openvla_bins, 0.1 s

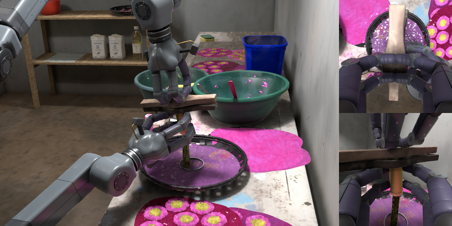R 30 18 1165, 64 -51 58, 72 14 -68, 24, tips 20 -21 175, 22 23 175, -22 23 175, -22 -20 174. L 23 -32 1144, 25 87 42, -30 48 -82, 0, tips 22 6 152, 22 -7 152, -22 -8 152, -22 6 151. Camera 1380, -4 -92 -39

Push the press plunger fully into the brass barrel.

128 128 128 128 128 128 16 128 128 128 128 128 128 128 128 128 128 128 128 128 129 128 128 128 128 0 128 128 128 128 128 128 128 128 128 128 128 128
